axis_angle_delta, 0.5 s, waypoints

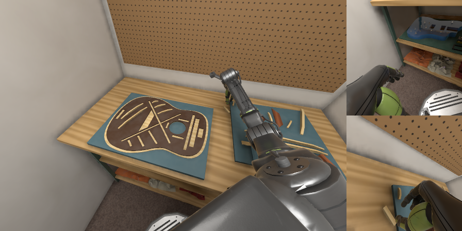R 460 -627 936, -9 -2 -100, 19 -98 1, 9, tips 15 30 124, 16 64 125, 6 44 74, -10 40 66, -21 39 60. L 146 220 773, -8 -38 -92, -98 -13 14, 96, tips 15 12 123, 21 -106 124, 4 -106 125, -13 -107 122, -28 -104 102. Base. Head -29 46. Camera 91 -40 1434, 61 -33 -72, -48 -88 0

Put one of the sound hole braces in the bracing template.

right position: 1.0 -0.5 -1.1; rotation: 0.01 -0.25 -0.97 19.7; gripper: 0.9; thumb: 0.0 0.0 0.0; index: 0.0 0.0 0.0; middle: 0.0 -0.1 -0.1; ring: 0.0 0.0 -0.1; little: 0.0 0.0 0.0
left position: 0.0 0.0 0.0; thumb: 0.0 0.0 0.0
base: 0.0 0.0 0.0
head: 0.1 0.0
